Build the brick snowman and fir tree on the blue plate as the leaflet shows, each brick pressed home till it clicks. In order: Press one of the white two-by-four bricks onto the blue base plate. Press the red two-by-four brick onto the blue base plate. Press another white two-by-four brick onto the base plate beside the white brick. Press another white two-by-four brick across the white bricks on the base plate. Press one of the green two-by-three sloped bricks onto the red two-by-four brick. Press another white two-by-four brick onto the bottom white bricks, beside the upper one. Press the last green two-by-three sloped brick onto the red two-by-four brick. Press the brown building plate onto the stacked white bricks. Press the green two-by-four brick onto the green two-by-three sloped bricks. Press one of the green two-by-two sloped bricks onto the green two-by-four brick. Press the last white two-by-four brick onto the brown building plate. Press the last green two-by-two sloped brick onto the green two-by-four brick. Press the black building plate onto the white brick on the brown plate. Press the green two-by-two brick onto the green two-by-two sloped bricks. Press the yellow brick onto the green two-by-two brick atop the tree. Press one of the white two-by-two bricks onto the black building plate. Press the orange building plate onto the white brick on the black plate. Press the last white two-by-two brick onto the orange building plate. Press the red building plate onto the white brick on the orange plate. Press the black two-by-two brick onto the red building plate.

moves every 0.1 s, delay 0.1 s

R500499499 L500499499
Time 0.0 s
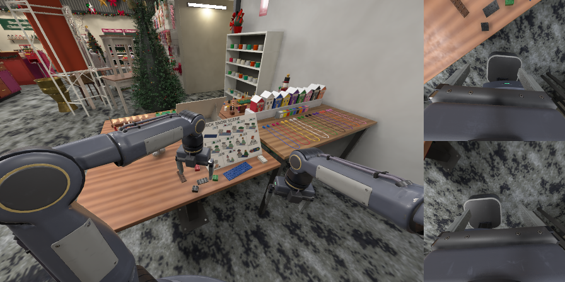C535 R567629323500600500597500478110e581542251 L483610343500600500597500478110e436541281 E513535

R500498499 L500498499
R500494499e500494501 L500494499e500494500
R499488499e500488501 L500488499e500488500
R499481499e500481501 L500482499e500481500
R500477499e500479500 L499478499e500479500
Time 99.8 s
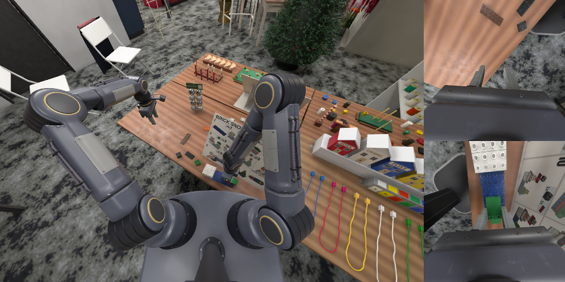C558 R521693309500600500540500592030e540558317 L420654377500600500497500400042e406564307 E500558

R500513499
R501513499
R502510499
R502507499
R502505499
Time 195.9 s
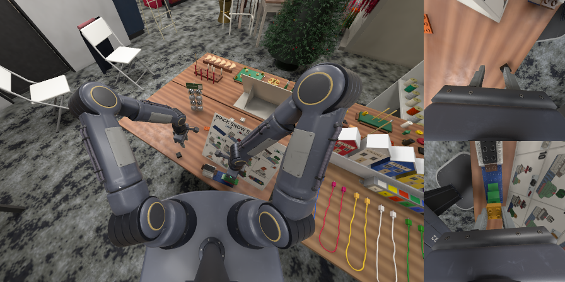C558 R525679308500600500539500592030e557548308 L458684358501600500476500403042e421568319 E500558

R500506499
R500505499
R500505499
R500506499
R500506499
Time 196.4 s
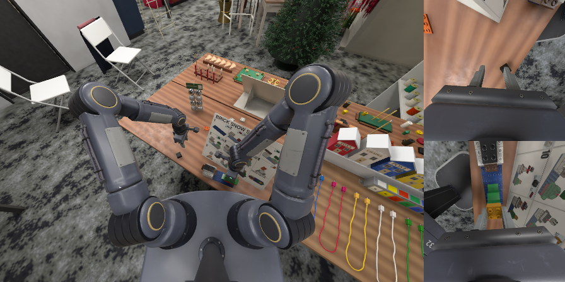C558 R525681308500600501539499592030e554550310 L458684358501600500476500403042e421568319 E500558

R501506499
R501507499
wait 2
R501503500
R501501500499500500512
R501500499
hold
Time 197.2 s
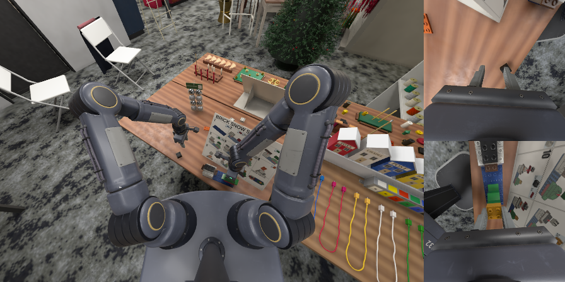C558 R525681308500600500539500592030e555550310 L458684358501600500476500403042e421568319 E500558

R500500499
hold
hold
hold
hold
R500489499501500500500
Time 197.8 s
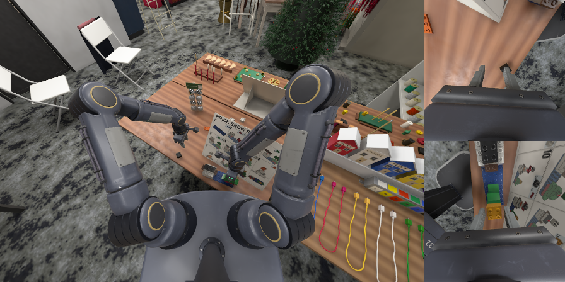C558 R525681308500600500539500592042e555550310 L458684358501600500476500403042e421568319 E500558

R501479501501500500504
R506472509
R511470519
R515466528
R516460533500501500500
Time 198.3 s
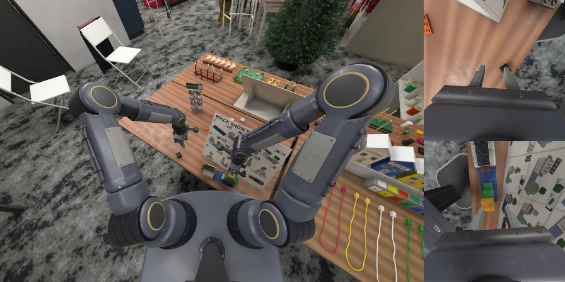C558 R528669314500600500539500592046e566545302 L458684358501600500476500403042e421568319 E500558

R517456535
R517457535
R517460534500500500500
R515464532500501500500
R515467531
